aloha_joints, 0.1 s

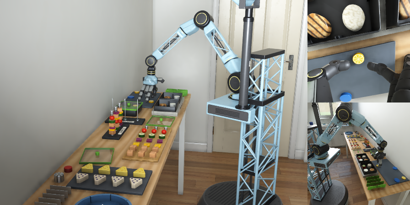R joints 12 38 31 102 -24 46 -74, 714 130 921, 0 3 -100, -24 97 3, 44, tips 0 -35 158, 30 125 157, 0 32 160, -30 124 157. Torso joints 477. Base. Camera -1099 2315 1688, 61 -75 -27, -77 -63 0
[0.216, 0.668, 0.540, 1.786, -0.416, 0.798, -1.289, 0.29, 0.000, -0.035, 0.158, 0.030, 0.125, 0.157, 0.000, 0.032, 0.160, -0.030, 0.124, 0.157, 0.477, 0.000, 0.000, 0.000]

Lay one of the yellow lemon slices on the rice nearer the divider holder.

[0.215, 0.672, 0.537, 1.790, -0.419, 0.790, -1.287, 0.29, 0.000, -0.035, 0.158, 0.030, 0.125, 0.156, 0.000, 0.033, 0.159, -0.030, 0.124, 0.156, 0.477, 0.000, 0.000, 0.000]
